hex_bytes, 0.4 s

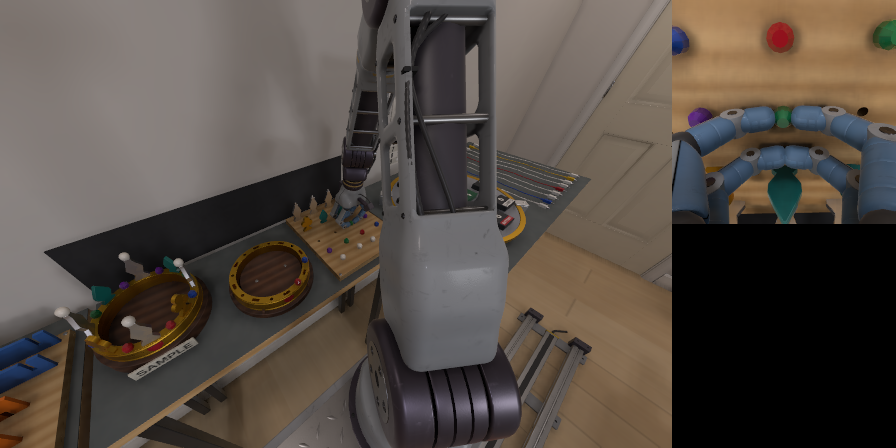R 38 486 579, -7 99 8, -79 0 -61, 11, tips 18 -14 130, 18 13 130, -18 6 130, -18 -5 130. Camera 487, 0 65 76, 100 0 0

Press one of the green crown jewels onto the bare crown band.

7F88017AB800800800FFF8008127F88007EB7F68007E37FA8008127F5
